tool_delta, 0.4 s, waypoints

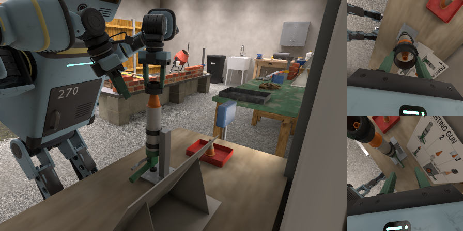R -149 157 646, 37 90 22, 51 0 -86, 50. L -68 160 813, 0 100 -1, 95 -1 -31, 54. Base. Camera 558, 1 33 94, 100 -4 0

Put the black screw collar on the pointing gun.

R500500500500499500500 L500500523500500500490 B500500500
